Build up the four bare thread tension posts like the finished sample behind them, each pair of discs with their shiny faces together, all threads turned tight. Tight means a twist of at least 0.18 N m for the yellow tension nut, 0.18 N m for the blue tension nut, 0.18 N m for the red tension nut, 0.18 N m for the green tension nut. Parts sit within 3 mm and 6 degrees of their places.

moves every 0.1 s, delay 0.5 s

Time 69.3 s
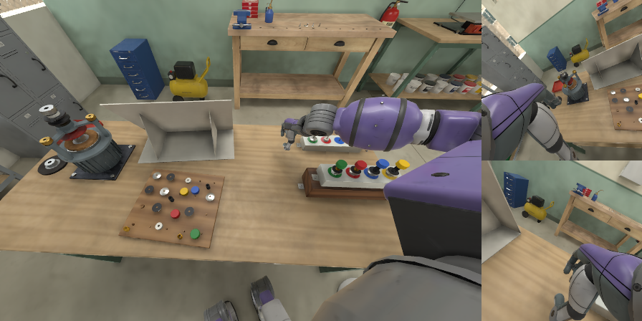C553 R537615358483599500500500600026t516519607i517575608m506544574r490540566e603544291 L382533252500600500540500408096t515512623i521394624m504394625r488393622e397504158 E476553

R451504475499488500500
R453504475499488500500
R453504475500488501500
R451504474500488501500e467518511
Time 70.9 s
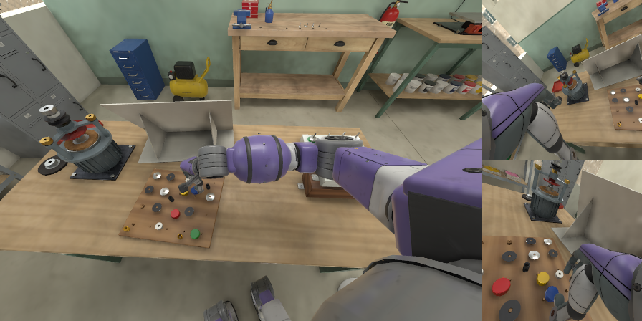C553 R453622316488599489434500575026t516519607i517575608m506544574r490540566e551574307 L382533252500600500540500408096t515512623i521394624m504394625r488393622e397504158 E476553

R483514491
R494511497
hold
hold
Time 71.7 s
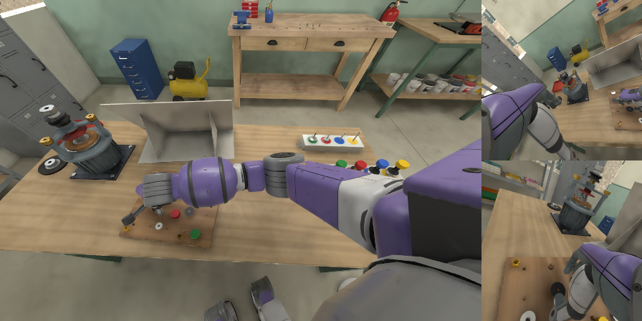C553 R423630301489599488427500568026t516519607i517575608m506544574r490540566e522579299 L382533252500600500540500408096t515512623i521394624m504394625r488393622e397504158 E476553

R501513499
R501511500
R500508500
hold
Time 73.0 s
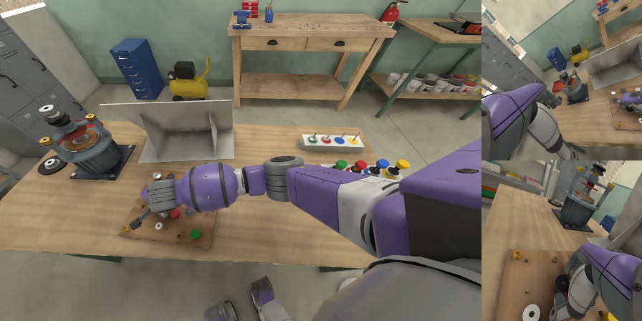C553 R424636301489599488427500569022t516521607i517572608m506544574r490540566e523581298 L382533252500600500540500408096t515512623i521394624m504394625r488393622e397504158 E476553

Rt500504500
Rt500501499i500499499
Rt500501499i500496498m500500499r500500499
Rt500502499i500495498m500500497r500500497
hold
R501499500m500500497r500500497
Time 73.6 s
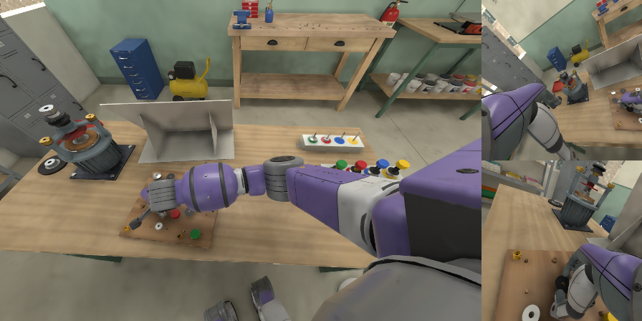C553 R424636301489599488427500569016t517526607i517568608m506544574r490540566e523581298 L382533252500600500540500408096t515512623i521394624m504394625r488393622e397504158 E476553

R501497500m500500497r500500497
R500494500m500500497
R500490500m500500497r500501497
R501490500i501496499m500500497
R500491500
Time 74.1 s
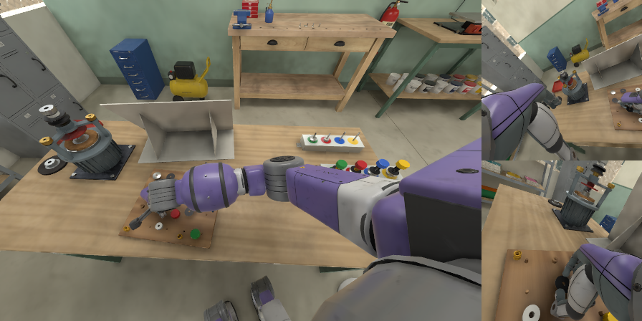C553 R424636301489599488427500569015t517526606i517567607m506544572r490540563e523581298 L382533252500600500540500408096t515512623i521394624m504394625r488393622e397504158 E476553

R500492500m500501500
R499494500i500497499m500500501r500500501
R500497500
R500498500
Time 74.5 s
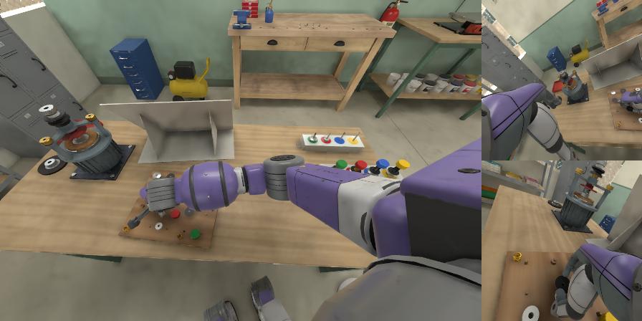C553 R424633300489599488427500569015t517526607i517567608m506544568r490541560e523580299 L382533252500600500540500408096t515512623i521394624m504394625r488393622e397504158 E476553

hold
hold
hold
R503495501
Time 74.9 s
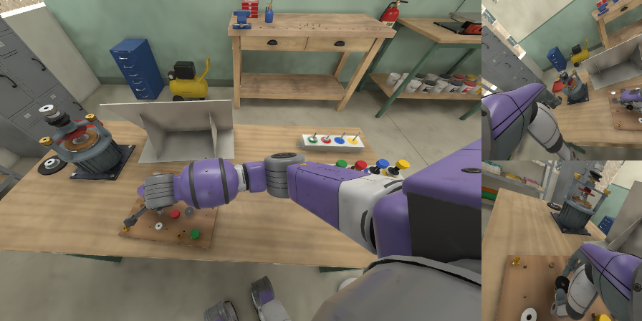C553 R424630301489599488427500569015t517526607i518567608m506544567r490541559e523579300 L382533252500600500540500408096t515512623i521394624m504394625r488393622e397504158 E476553

R508490504
R520489511
R533490518500501500500e533493514
R542493523500504500500e541492514
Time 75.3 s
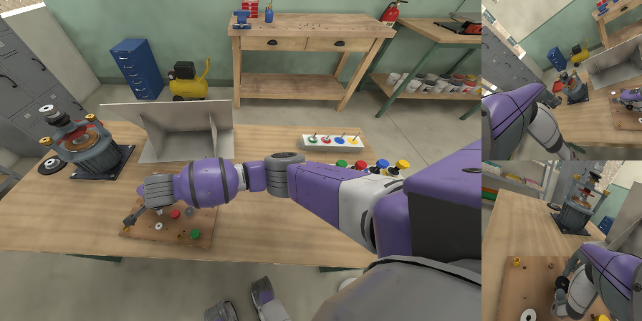C553 R424630301489599488427500569015t517526607i517567608m506544567r490541560e523579300 L382533252500600500540500408096t515512623i521394624m504394625r488393622e397504158 E476553

R547494525500506500500e546493510
R549496526500509500500e547494505
R549495526500511500500e545493502
R549496525500512499500e543492500
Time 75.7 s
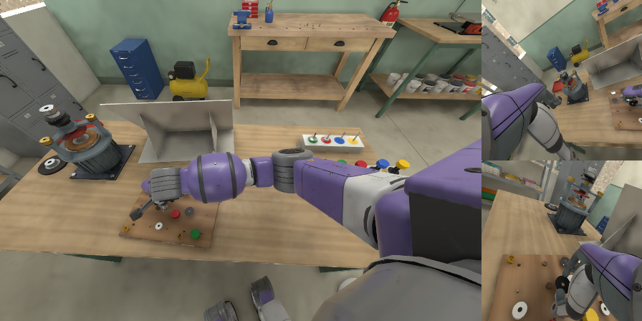C553 R430626304489599488427500569015t517526607i517567608m506544567r490541560e527578302 L382533252500600500540500408096t515512623i521394624m504394625r488393622e397504158 E476553

R550496526500513499500e543491498
R549496526499514500500e541489496
R548496526499514500500e540487495
R548495526500513500500e538485494
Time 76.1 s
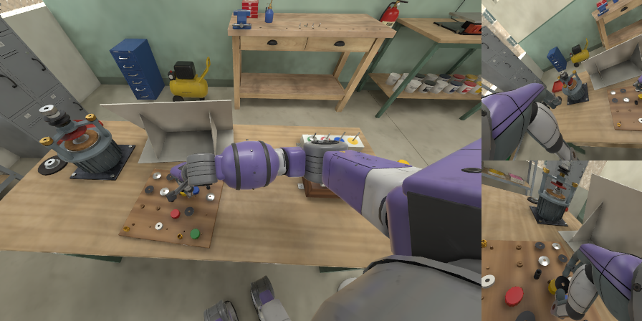C553 R450624314487599490435499576015t517526607i517567608m506544567r490541560e546576306 L382533252500600500540500408096t515512623i521394624m504394625r488393622e397504158 E476553

R549495525500513499500e537483492
R548495525500513500500e534482492
R548496526500513500500e532481491
R549496526500513499500e530480490
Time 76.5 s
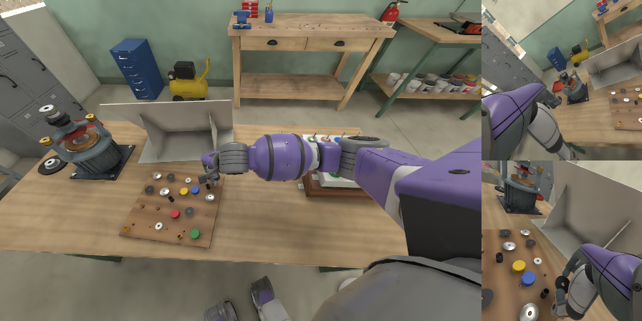C553 R472622325485599492452500588015t517526607i517567608m506544567r490541560e565571305 L382533252500600500540500408096t515512623i521394624m504394625r488393622e397504158 E476553

R548494526500513499500e527478490
R550496526500513500500
R549496525500513500500
R550495526500514500500
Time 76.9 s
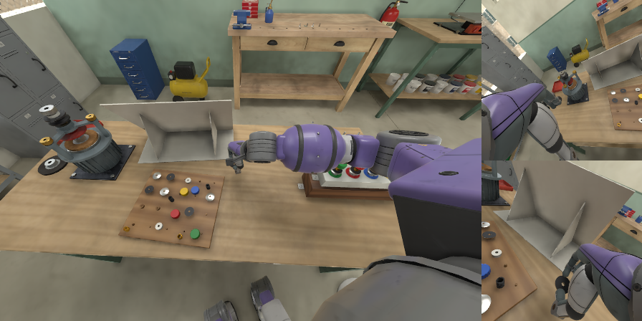C553 R493620336484599495470500595015t517526607i517567608m506544567r490541560e581564301 L382533252500600500540500408096t515512623i521394624m504394625r488393622e397504158 E476553

R550495526500514500500
R549496526501513499500
R548496525501513499500
R550496525500513500500
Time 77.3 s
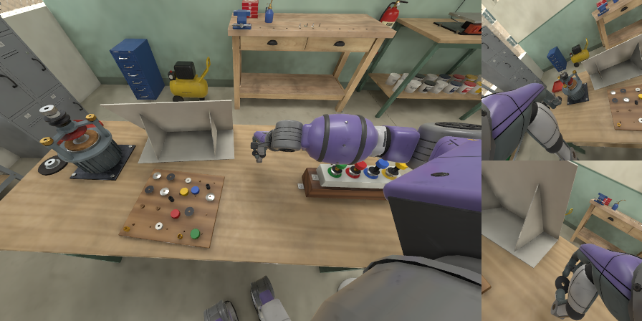C553 R514618347483599498488500599015t517526607i517567608m506544567r490541560e593555297 L382533252500600500540500408096t515512623i521394624m504394625r488393622e397504158 E476553

R550496524500513500500
R550496523500512500500
R549497523500509500500
R551498522500506499500
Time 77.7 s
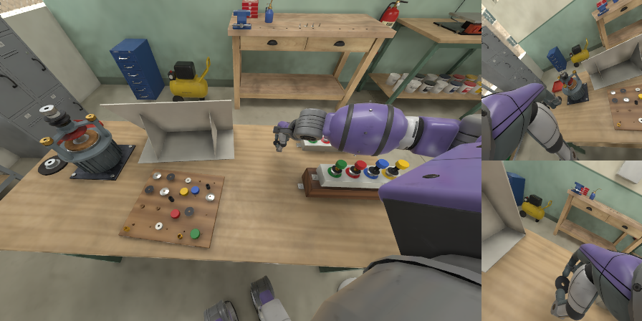C553 R535616358484599502508500600015t517526607i517567608m506544567r490541560e601547292 L382533252500600500540500408096t515512623i521394624m504394625r488393622e397504158 E476553

R547500519500504499500
R537503515501502500500
R528507510
R516511505
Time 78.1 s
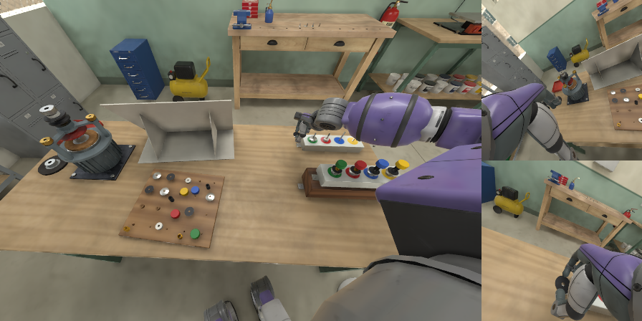C553 R557614368484599504527500596015t517526607i517567608m506544567r490541560e605542289 L382533252500600500540500408096t515512623i521394624m504394625r488393622e397504158 E476553

R507513502
R502510501
hold
hold
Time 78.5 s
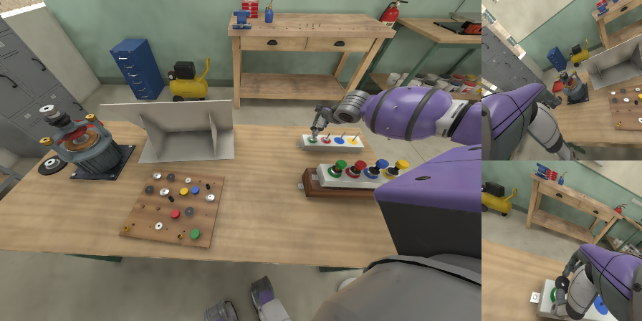C553 R575615376484599505531500595015t517526607i517567608m506544567r490541560e607539287 L382533252500600500540500408096t515512623i521394624m504394625r488393622e397504158 E476553

hold
hold
R499501500
R499503500
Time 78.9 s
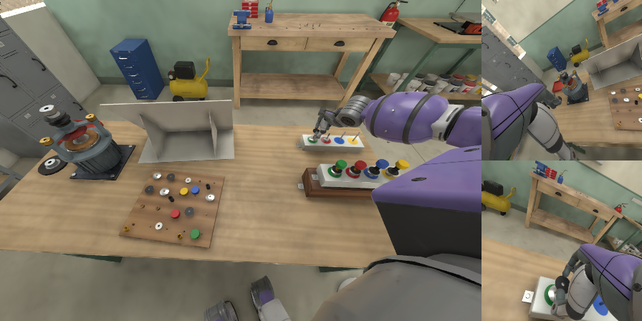C553 R579619377484599505531500595015t517526607i517567608m506544567r490541560e606540287 L382533252500600500540500408096t515512623i521394624m504394625r488393622e397504158 E476553

R500503500
R500503500e499498502
R500503500
R501502500
R500503500
R500504500
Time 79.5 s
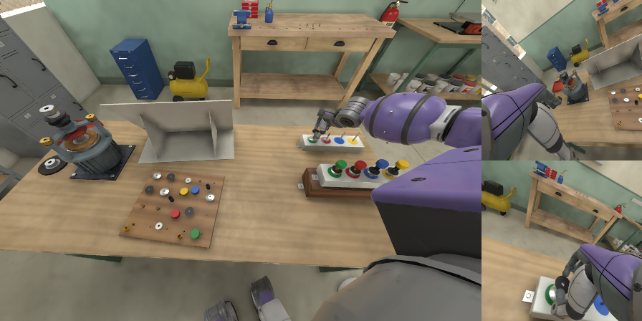C553 R578620377484599506531500595015t517526607i517567608m506544567r490541560e606541288 L382533252500600500540500408096t515512623i521394624m504394625r488393622e397504158 E476553

R500505500
R500506500
R500506500
R500505500
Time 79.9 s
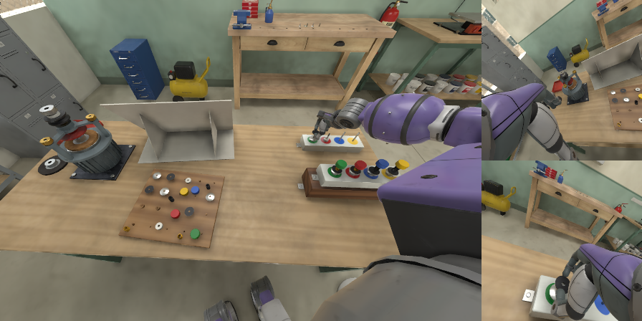C553 R579621377484599506531500595015t517526607i517567608m506544567r490541560e606541288 L382533252500600500540500408096t515512623i521394624m504394625r488393622e397504158 E476553

R500505500
R500506500
R500506500
R500505500
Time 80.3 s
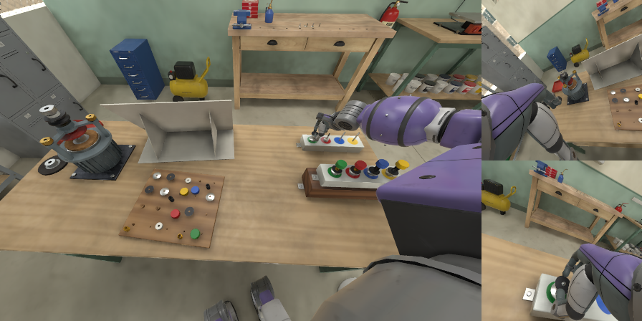C553 R579623377484599506531500595015t517526607i517567608m506544567r490541560e605542289 L382533252500600500540500408096t515512623i521394624m504394625r488393622e397504158 E476553

R500504500
R500503500
R500502500
hold
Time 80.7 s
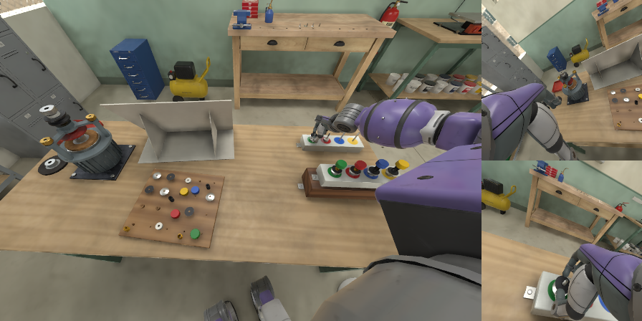C553 R578626377484599505531500595015t517526607i517567608m506544567r490541560e605543289 L382533252500600500540500408096t515512623i521394624m504394625r488393622e397504158 E476553

hold
hold
Rt500501499i500498499
Rt500501500i500499500
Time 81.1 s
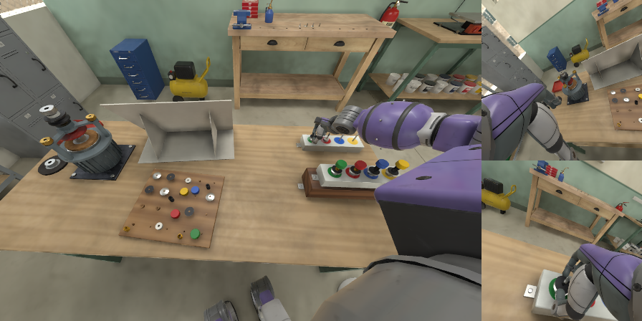C553 R579627377484599506531500595015t517526607i517567608m506544567r490541560e604544289 L382533252500600500540500408096t515512623i521394624m504394625r488393622e397504158 E476553

Rt500499500i500501500
Rt500498500i500502500
Rt500497500i500503500
Rt499495500i499505500m500500501r500500501
Rt499495500i499505500m500500504r500499504
Rm500500505r500499505
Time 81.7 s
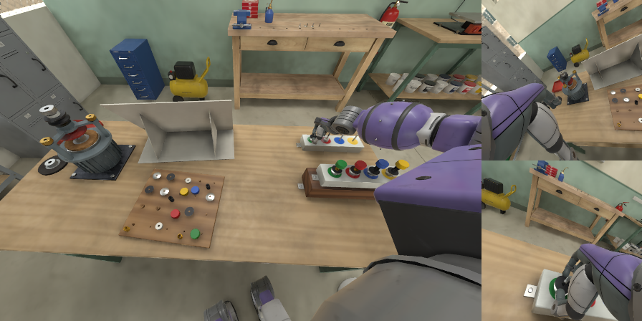C553 R579627377484599506531500595015t517526607i517567608m506544567r490541560e604544289 L382533252500600500540500408096t515512623i521394624m504394625r488393622e397504158 E476553

Rt500499500m500500505
Rr500500502
R500497500m500500502r500500501
R500491500r500500501
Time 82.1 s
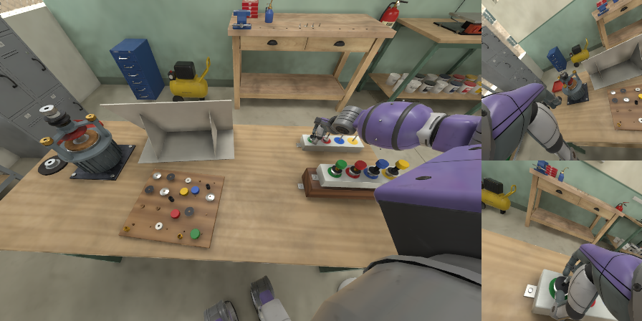C553 R578627377484599506531500595020t517522607i517571608m506544567r490541560e604544289 L382533252500600500540500408096t515512623i521394624m504394625r488393622e397504158 E476553

R499481500
R499471499
R496470498
R489480496
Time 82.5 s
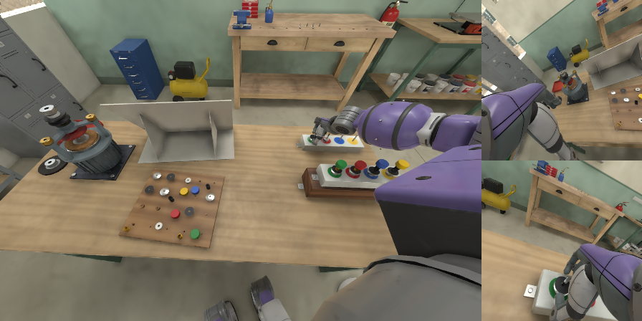C553 R579627377484599506531500595025t516519607i516574608m506544573r490540565e604544289 L382533252500600500540500408096t515512623i521394624m504394625r488393622e397504158 E476553

R478490492
R467496487499499500500
R458500482499496500500
R453502478500494500500
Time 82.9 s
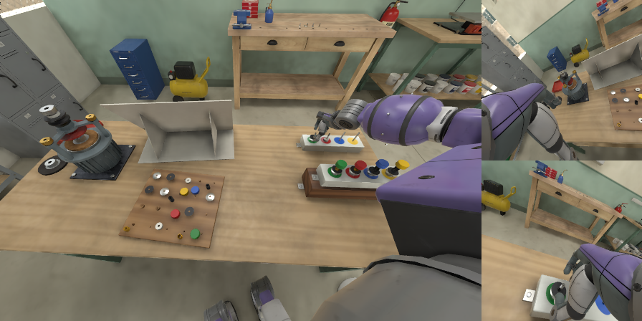C553 R578620377484599506531499595025t516519607i516574608m506544574r490540566e606540288 L382533252500600500540500408096t515512623i521394624m504394625r488393622e397504158 E476553

R452502475500492500500
R453503474500490500500
R454503473500488500500
R454504472499488501500e493509507
